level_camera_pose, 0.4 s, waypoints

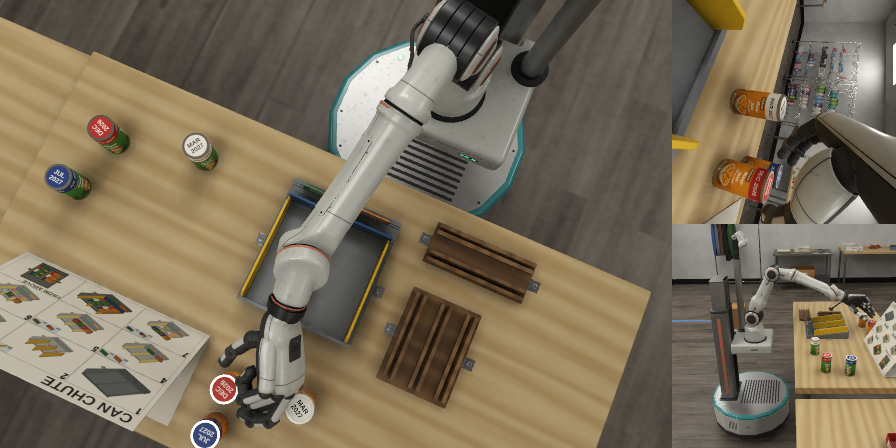R -169 1097 -114, -74 56 -37, 44 -1 -90, 74, tips 21 19 176, 33 114 178, 9 114 178, -14 57 94, -31 55 85. Base. Camera 1220, 1 99 16, 100 -1 0
R458774222426556463544499410074t500500500i500500500m500500500r500500500l500500500 B500500500

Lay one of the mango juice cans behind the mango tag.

R453785220426556463544499410058t500508500i500491500m500491500r500500501
